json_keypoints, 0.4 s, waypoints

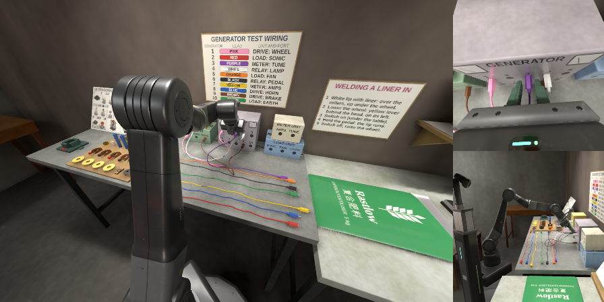R 396 -581 119, 31 -53 -79, -87 -50 0, 26. Base. Head -42 34. Camera -104 -62 500, 61 -55 -57, -67 -74 0
{"arm": {"points": [358.6, -517.2, 213.7, 415.6, -569.6, 119.2, 376.1, -592.5, 119.1]}, "base": [0.0, 0.0, 0.000], "head": [-0.739, 0.601]}

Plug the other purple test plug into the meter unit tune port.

{"arm": {"points": [338.2, -491.6, 245.0, 391.5, -547.8, 150.5, 350.6, -567.9, 150.4]}, "base": [0.1, -0.3, 0.000]}
